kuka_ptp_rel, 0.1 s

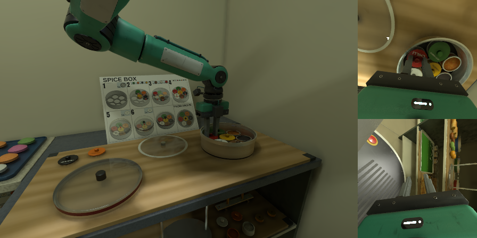R joints -4 5 -93 40 -139 -27 68, 51 96 519, 22 81 -55, 29 48 83, 34. L joints 59 57 -89 102 67 -70 91, 513 323 883, 1 1 -100, 66 -75 0, 25. Torso joints 785. Base. Camera -72 239 1127, 89 32 -31, 34 -94 -2

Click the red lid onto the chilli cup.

L: PTP_REL {A1 0.30, A2 0.25, A3 0.21, A4 0.52, A5 0.21, A6 -0.49, A7 0.10}
L: GRIP(27.6)
